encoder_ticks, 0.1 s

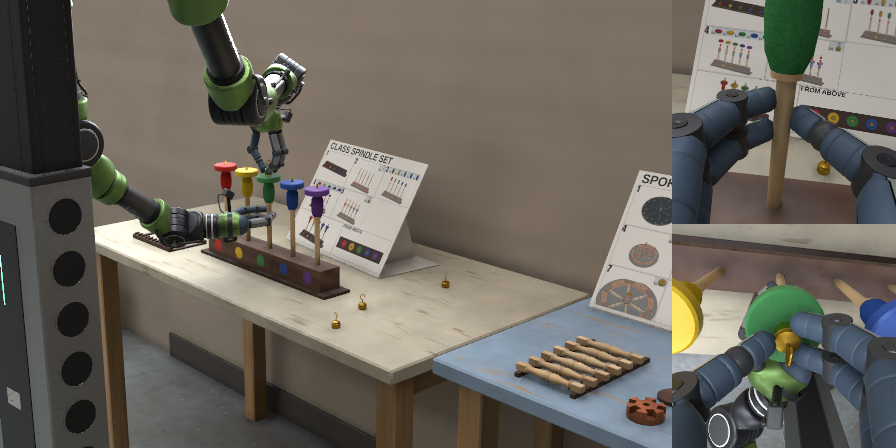R joints -30 37 62 34 -82 115, 594 143 264, 0 -4 -100, 10 -99 4, 9, tips 0 -14 144, 12 13 146, -12 13 145. L joints 0 -1 54 124 -53 -49, 587 141 146, 100 -3 1, -3 -100 0, 6, tips 0 11 145, 12 -12 146, -12 -12 147. Torso joints 773. Base. Camera -946 -1530 740, 70 66 -26, 68 -73 0
1703,2468,2750,2437,1112,3355,9,0,-14,144,12,13,146,-12,13,145,2043,2038,2666,3462,1442,1493,6,0,11,145,12,-12,146,-12,-12,147,773,0,0,2048

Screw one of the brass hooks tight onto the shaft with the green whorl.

1677,2411,2846,2265,1265,3737,0,0,-8,142,12,9,144,-12,8,144,1956,2025,2681,3667,1554,1356,0,0,-1,140,12,-3,143,-12,-1,142,773,0,0,2048
